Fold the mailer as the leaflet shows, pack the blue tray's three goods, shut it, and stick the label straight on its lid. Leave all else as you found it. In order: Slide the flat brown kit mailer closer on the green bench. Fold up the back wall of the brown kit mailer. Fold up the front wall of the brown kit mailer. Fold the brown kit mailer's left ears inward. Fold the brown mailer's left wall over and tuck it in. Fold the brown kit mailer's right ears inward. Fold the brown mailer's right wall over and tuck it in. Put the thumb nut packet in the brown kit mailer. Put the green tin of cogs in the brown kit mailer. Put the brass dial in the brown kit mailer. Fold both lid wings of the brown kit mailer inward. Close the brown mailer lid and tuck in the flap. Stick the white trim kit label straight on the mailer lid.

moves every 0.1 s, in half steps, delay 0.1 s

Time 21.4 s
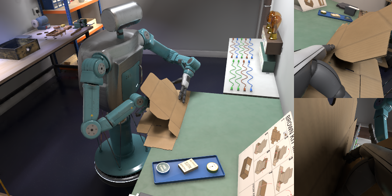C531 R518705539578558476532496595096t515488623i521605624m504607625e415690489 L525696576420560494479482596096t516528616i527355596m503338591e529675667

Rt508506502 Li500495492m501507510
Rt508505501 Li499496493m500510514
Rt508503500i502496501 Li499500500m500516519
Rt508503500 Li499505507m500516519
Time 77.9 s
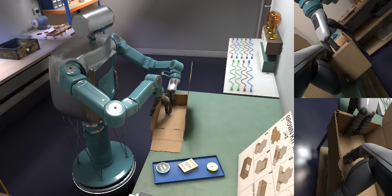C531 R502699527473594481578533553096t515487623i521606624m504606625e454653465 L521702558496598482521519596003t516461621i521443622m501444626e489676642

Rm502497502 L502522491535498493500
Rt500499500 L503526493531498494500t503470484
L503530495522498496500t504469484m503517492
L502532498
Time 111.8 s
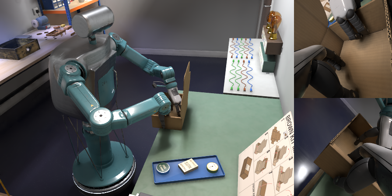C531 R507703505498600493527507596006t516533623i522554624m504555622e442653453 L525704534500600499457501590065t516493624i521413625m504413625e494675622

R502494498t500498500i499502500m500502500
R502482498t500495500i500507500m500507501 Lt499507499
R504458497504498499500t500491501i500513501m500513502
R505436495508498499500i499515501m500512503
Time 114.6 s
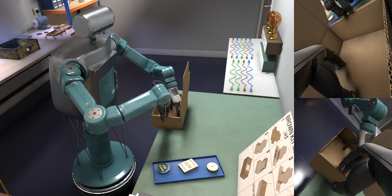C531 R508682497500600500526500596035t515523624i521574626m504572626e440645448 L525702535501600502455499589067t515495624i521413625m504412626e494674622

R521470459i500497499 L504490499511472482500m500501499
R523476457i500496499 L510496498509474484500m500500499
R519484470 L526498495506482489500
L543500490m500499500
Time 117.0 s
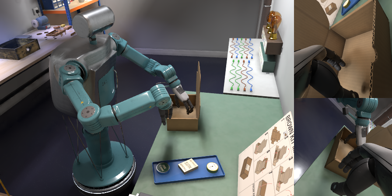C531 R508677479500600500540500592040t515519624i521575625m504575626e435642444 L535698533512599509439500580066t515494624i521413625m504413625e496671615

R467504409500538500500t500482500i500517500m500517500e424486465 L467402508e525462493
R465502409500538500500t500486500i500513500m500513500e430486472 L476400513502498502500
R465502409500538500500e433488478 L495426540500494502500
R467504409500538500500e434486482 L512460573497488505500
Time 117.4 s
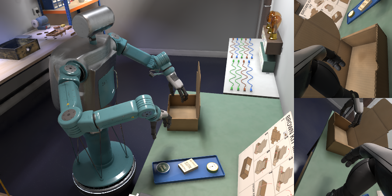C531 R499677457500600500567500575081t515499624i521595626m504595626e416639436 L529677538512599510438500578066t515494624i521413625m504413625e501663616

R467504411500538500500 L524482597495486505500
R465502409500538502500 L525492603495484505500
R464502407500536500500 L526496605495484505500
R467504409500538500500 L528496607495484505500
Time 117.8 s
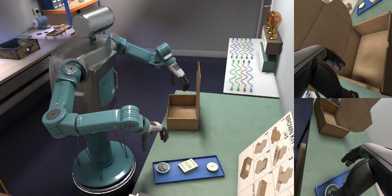C531 R493678440500600500583500556082t515498624i521595626m504595626e406636434 L533675556508599507430501572066t515494624i521413625m504413625e501665629

R467504409500538500500 L530496608495484505500
R467502409500538500500 L528496607497482505500
R467502409498538500500 L528496607497482505500
R468504414498534500500 L528494607495484505500
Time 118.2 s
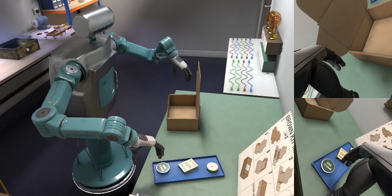C531 R485678418500600501596500527082t515498624i521595626m504595626e396633433 L540674582504600503421501561066t515494624i521413625m504413625e495664651

R480502447498522500500 L528496607495484505500
R492500481 L527496599495484505500
L516498562
L506500523
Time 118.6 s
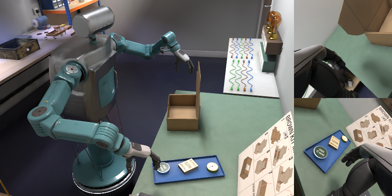C531 R482678411500600500598500518082t515498624i521595626m504595626e394633433 L544673600500600500416501554066t515494624i521413625m504413625e489662663

hold
hold
hold
hold
B501500501
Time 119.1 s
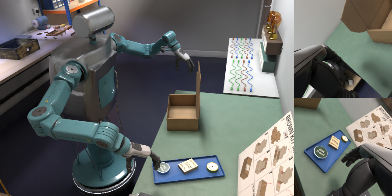C531 R482678411500600500598500518082t515498624i521595626m504595626e394632433 L545673601500600500416500554066t515494624i521413625m504413625e488662665

B502499510
L500500500 B505497527
B509495544
B512493555
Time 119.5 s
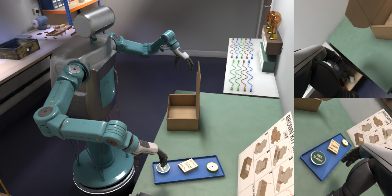C531 R492678415500600500597500524082t515498624i521595626m504595626e400632433 L544672608500600500413500549066t515494624i521413625m504413625e485662667

R502502500 B512493559
B511494555
B509495544
B506496529
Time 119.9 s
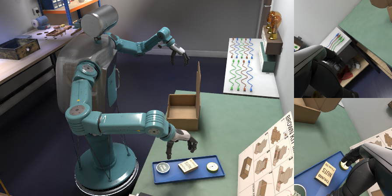C531 R522679431500600500592500540082t515498624i521595626m504595626e429633432 L540673630500600500406500533066t515494624i521413625m504413625e472662678

hold
hold
hold
hold
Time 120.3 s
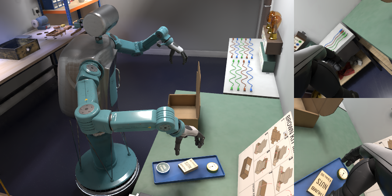C531 R528679434500600500590500543082t515498624i521595626m504595626e437633433 L539673634500600500405500530066t515494624i521413625m504413625e468662680

hold
hold
R502528502
R503554504
R503560504
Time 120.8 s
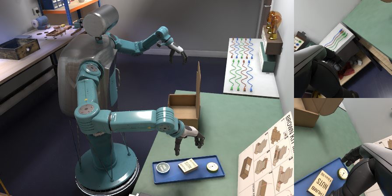C531 R528680434500600500590500543082t515498624i521595626m504595626e437633433 L539673634500600500405500530066t515494624i521413625m504413625e468662680

R502548502
R500528500
hold
hold
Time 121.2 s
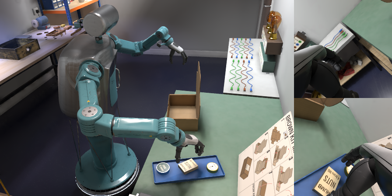C531 R528691435500600500590500543082t515498624i521595626m504595626e438636433 L539673634500600500405500530066t515494624i521413625m504413625e468662680

hold
hold
hold
R500498498
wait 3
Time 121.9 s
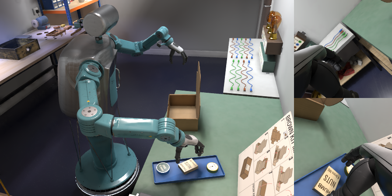C531 R528690434500600500590500543082t515498624i521595626m504595626e438636433 L539673634500600500405500530066t515494624i521413625m504413625e468662680

R498530500
R498558500
R500556500
R500534500500498500500
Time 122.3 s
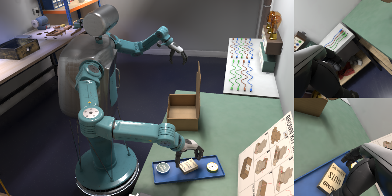C531 R528698434500600500590500543082t515498624i521595626m504595626e438637433 L539673634500600500405500530066t515494624i521413625m504413625e468662680

R500522500
R500518500
R500512500
hold
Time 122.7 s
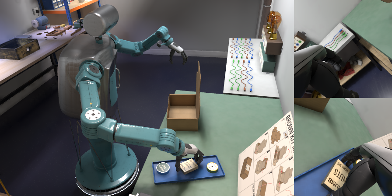C531 R528703434500600500590500544082t515498624i521595626m504595626e439640434 L539673634500600500405500530066t515494624i521413625m504413625e468662680

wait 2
Rt500506500i500495500m500495500
Rt500510500i500490500m500490500
Rt500505500i500498500m500499499
Ri500501500m500499500
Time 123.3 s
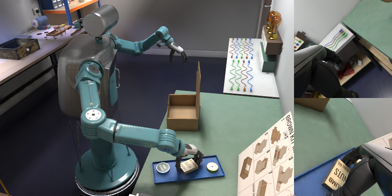C531 R528703434500600500590500544069t515505624i521588626m504589626e439640434 L539673634500600500405500530066t515494624i521413625m504413625e468662680

Ri500501500
Rt500507500i500495500m500496500
Rt501513500i500491500m500494499
Rt500499500i500498500m500496500
Rt500504500i500498500m500499500
Rt500511500i500494500m500497500
Rt501518499i499491500m500496499
Rm500495499
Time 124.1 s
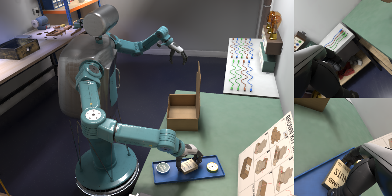C531 R528703434500600500590500544065t515507625i521588626m504588625e439640434 L539673634500600500405500530066t515494624i521413625m504413625e468662680

Rt501517499i500490500m500493499
Ri500489500
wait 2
R500476500
R498452502
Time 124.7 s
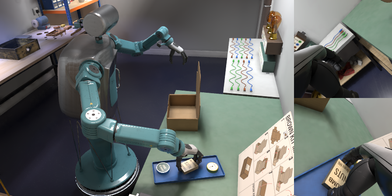C531 R528703434500600500590500544065t515508624i521588626m504588625e439640434 L539673634500600500405500530066t515494624i521413625m504413625e468662680

R496430509500502500500
R492422522500506500500
R483426548500510500500
R475440572500514500500
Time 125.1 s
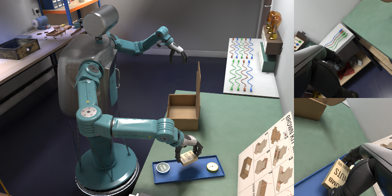C531 R527690437500600500591500542065t515508624i521588626m504588625e436635433 L539673634500600500405500530066t515494624i521413625m504413625e468662680

R478462592502516500500
R484480601502518500500
R489490606502520502500
R492490607502520500500
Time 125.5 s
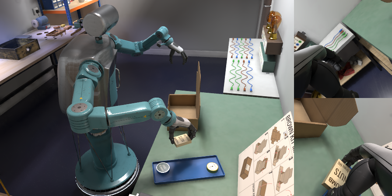C531 R523681455500600499595500531065t515508624i521587626m504588625e430630431 L539673634500600500405500530066t515494624i521413625m504413625e468662680

R495492607502520500500
R499494606502520500500e549526511
R510498606502518502500e571530519
R519500604500518500500e589540532
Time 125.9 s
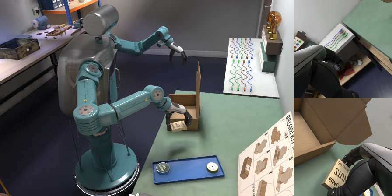C531 R522680477500600500599500517065t515508625i521587626m504588625e437634433 L539673634500600500405500530066t515494624i521413625m504413625e468662680

R523504603500520500500e598546545
R523504603500520500500
R523502603500520500500
R526502605500518500500
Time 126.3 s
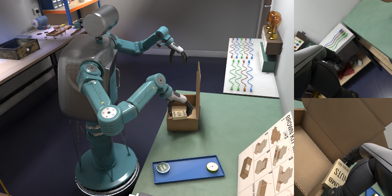C531 R527680499500600500600500503065t515508624i521587626m504588625e457643441 L539673634500600500405500530066t515494624i521413625m504413625e468662680

R524504605500518500500
R522502598500518500500
R513500561
R504500522500504500500
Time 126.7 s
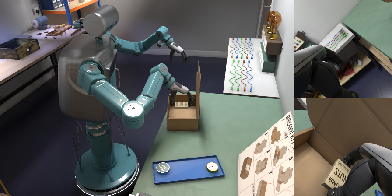C531 R532681521500600500599500489065t515508625i521587626m504588625e476650459 L539673634500600500405500530066t515494624i521413625m504413625e468662680

hold
hold
hold
R500536500e491510496
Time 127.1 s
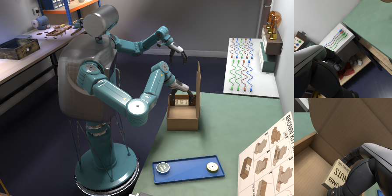C531 R532681524500600500599500487065t515508625i521587626m504588625e478650462 L539673634500600500405500530066t515494624i521413625m504413625e468662680

R500570500t500516499e485524495
R500586500e481534497
R500580500e482534499
R500556500
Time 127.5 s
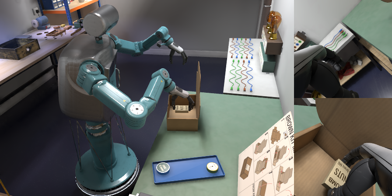C531 R533693524500600500599500487065t515508624i521587626m504588625e476655462 L539673634500600500405500530066t515494624i521413625m504413625e468662680

R500532500
R500518502
R500516500
R500510500
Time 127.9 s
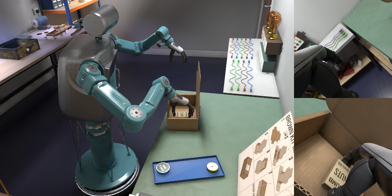C531 R533701524500600500599500487065t515508624i521587626m504588625e474658462 L539673634500600500405500530066t515494624i521413625m504413625e468662680

hold
hold
R500502500t500512499i500492500m500495500
Rt500504500i500497500m500498500
Rt500499500i500501500m500501500
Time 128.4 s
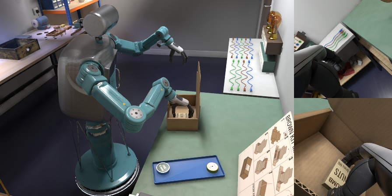C531 R533703524500600500599500487065t515507624i521587626m504588625e474659462 L539673634500600500405500530066t515494624i521413625m504413625e468662680

R500496500t500499500i500502500
R500492500t500499500i500502500m500502500
R500484500t500498500i500502500m500503500
R500460500t500494500i500505500m500506500
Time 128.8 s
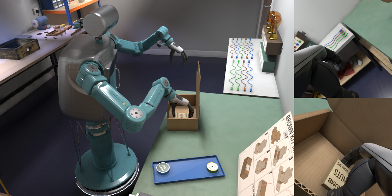C531 R533702524500600500599500487070t515505624i521590626m504590625e474659462 L539673634500600500405500530066t515494624i521413625m504413625e468662680

R500432500m500504500
R500408500e520458498
R497402494e519452494
R487428466500506500500
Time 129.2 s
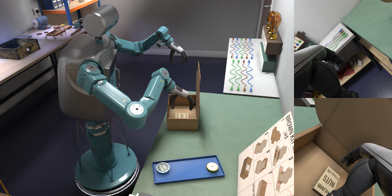C531 R533687524500600500599500487079t515500624i521594626m504594625e476654462 L539673634500600500405500530066t515494624i521413625m504413625e468662680

R477464433500512500500
R471486410500516500500
R467496400500516500500
R464500397500516500500
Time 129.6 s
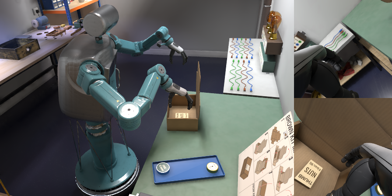C531 R527679509501600500598499479080t515500624i521594626m504594625e471648453 L539673634500600500405500530066t515494624i521413625m504413625e468662680

R464502397500518502500
R464502397500518502500e414462443
R466500396498518500500e413454449
R466504396498518500500
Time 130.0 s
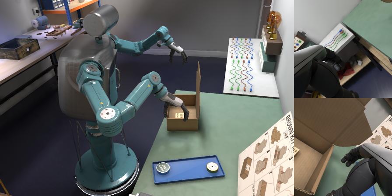C531 R520679487500600500594500466080t515500624i521594626m504594625e453642439 L539673634500600500405500530066t515494624i521413625m504413625e468662680

R465506399500516502500
R467508398500516500500
R467512398500518500500
R467514398500518500500
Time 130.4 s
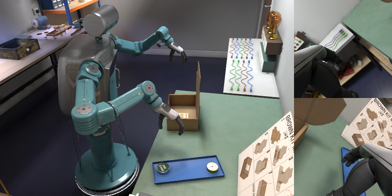C531 R512681465500600500589500455080t515500624i521594626m504594625e434632432 L539673634500600500405500530066t515494624i521413625m504413625e468662680

R464516397500518500500
R465520399500518500500
R468524402500516500500
R473532420500514500500
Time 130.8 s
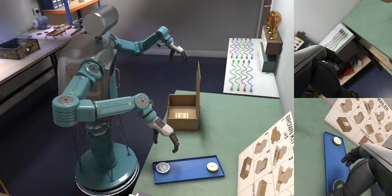C531 R505685444500600500583500444080t515500624i521594626m504594625e419621431 L539673634500600500405500530066t515494624i521413625m504413625e468662680

R481538441500510500500
R490526467
R496510489498502500500
hold
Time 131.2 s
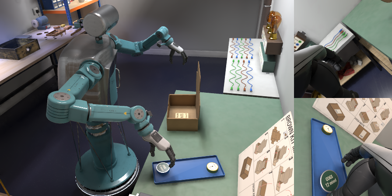C531 R501691433500600501579500439080t515500624i521594626m504594625e414618432 L539673634500600500405500530066t515494624i521413625m504413625e468662680

hold
hold
R500530500t501504500i500496500m500496500
R500558500
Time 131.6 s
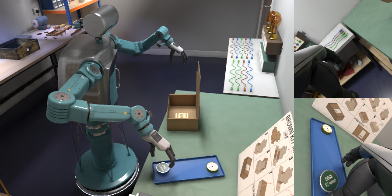C531 R501691433500600500579500439079t515500624i521594626m504594625e414618432 L539673634500600500405500530066t515494624i521413625m504413625e468662680

R500556500t500502500i499500500m500499500
R500534500t500507500i500496500m500498500
R500522500t500502500i500499500m500499500
R500520500t500507500i500495500m500497500
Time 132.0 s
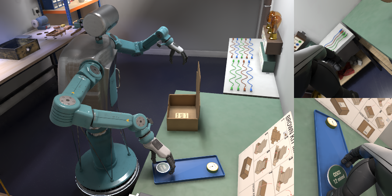C531 R501701433500600500579500439069t515506624i521590626m504591625e417621431 L539673634500600500405500530066t515494624i521413625m504413625e468662680

R500512500t500498500i500501500m500499500
Rt500497500i500501500m500501500
Rm500501500
hold
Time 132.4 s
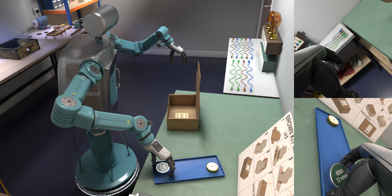C531 R501703433500600500579500439070t515505624i521590626m504590625e418622431 L539673634500600500405500530066t515494624i521413625m504413625e468662680

hold
R500500500t500505500i500496500m500494500
Rt500510500i500490500m500489500
Rt500503500i500499500m500499500
Rt500508500i500496500m500498500
Rt500502500i500497500m500496500
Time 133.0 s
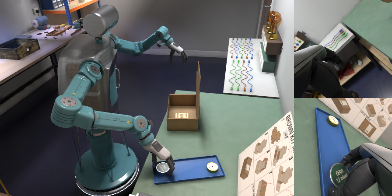C531 R501703433500600500579500439058t515511625i521585626m504584625e418622431 L539673634500600500405500530066t515494624i521413625m504413625e468662680

Rt500503500m500495500
Ri500499500m500500499
Rt500508499i500497499m500500499
Rt501514498i500493499m500498499
Rt501516498i500491499m500495500
Rt501514498
Rt501515498i499488499m500493499
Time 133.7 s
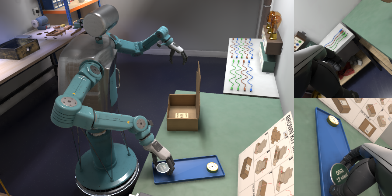C531 R501703433500600500579500439051t515516624i521582625m504581625e418622431 L539673634500600500405500530066t515494624i521413625m504413625e468662680

Rt501513498i499489499
Rt500512498i499490499m500494499
Rt500511499i500492500m500495500
R500496500t500510499i500493500m501496500
R500476500t500509499i500494499m501497499
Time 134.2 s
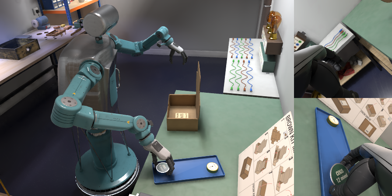C531 R501703433500600500579500439051t515515624i521581626m504580625e418622431 L539673634500600500405500530066t515494624i521413625m504413625e468662680

R500454502i500495499
R502436510500498500500t500508499m500497499
R506430523500496500500
R515440550500490500500t501510499i499494500
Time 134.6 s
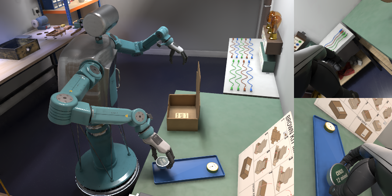C531 R502693434500600500580500439051t515514624i522581625m504581625e416619431 L539673634500600500405500530066t515494624i521413625m504413625e468662680

R525456577500484500500
R529466590500482500500t501511499m500496500
R530470594500480500500i500493500
R528478596500480500500
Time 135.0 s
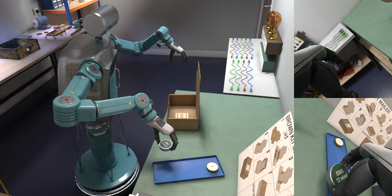C531 R507683451500600499586499449051t515515624i521581625m504581625e419622431 L539673634500600500405500530066t515494624i521413625m504413625e468662680

R531484598500480500500
R531488598500480500500t500510499i499494499e575548510
R531488598502480500500t500509499e579548518
R531492598502480500500m500497499e582546523
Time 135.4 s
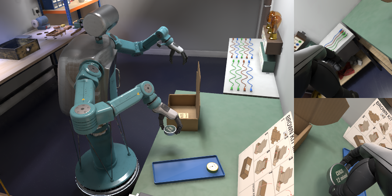C531 R513680471501600499593499462051t515515624i521581626m504580625e433632432 L539673634500600500405500530066t515494624i521413625m504413625e468662680

R529500598500480502500t500508499e585546531
R531500598500480500500i500495500e587542541
R531502598500480500500t500509499e584538545
R529502598500480500500t500510499i500494499e581534552
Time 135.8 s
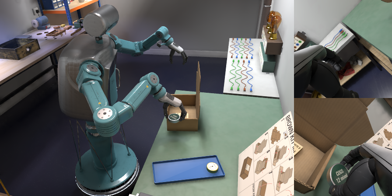C531 R520680492500600500597500476051t515514624i521581625m504580625e451642438 L539673634500600500405500530066t515494624i521413625m504413625e468662680

R531502598500480500500t501511499m501496499e578528557
R531502598502480500500e573524562
R531502598502480500500i500494500e567522565
R529502598500480498500t500510499e563514567
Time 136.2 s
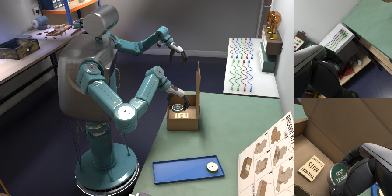C531 R526680513500600500600500491051t515514624i521581625m504580625e467648450 L539673634500600500405500530066t515494624i521413625m504413625e468662680

R529502598500480498500e560510570
R531502598500480498500e554506571
R527502593502482500500
R517500558502488500500
